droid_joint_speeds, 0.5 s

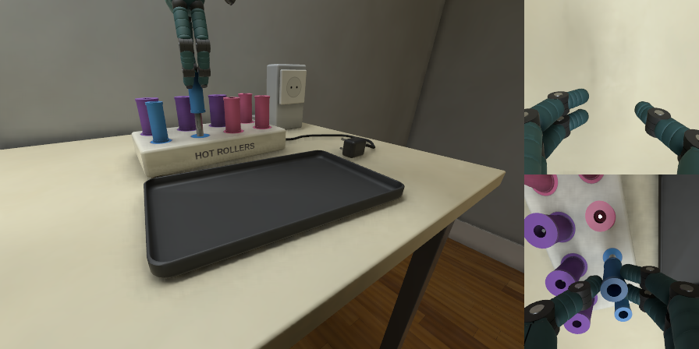R joints 112 59 -67 85 96 -100 -117, 569 -176 943, -1 -1 -100, -98 18 1, 17, tips 0 -17 146, 12 17 146, -12 17 147. L joints 91 81 -43 115 -79 103 57, 454 269 950, 0 -2 -100, 100 0 0, 46, tips 0 32 146, 12 -31 147, -12 -31 147. Torso joints 387. Base. Head -33 24. Camera 173 -50 946, 77 -50 -41, -55 -84 0

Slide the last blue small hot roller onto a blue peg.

[-0.04, 0.00, -0.01, 0.02, -0.03, 0.04, 0.00, 0.99, 0.000, 0.000, 0.000, 0.000, 0.000, 0.000, 0.000, 0.000, 0.000, 0.00, 0.00, 0.00, 0.00, 0.00, 0.00, 0.00, 0.64, 0.000, 0.000, 0.000, 0.000, 0.000, 0.000, 0.000, 0.000, 0.000, 0.000, 0.000, 0.000, 0.000, 0.00, 0.00]
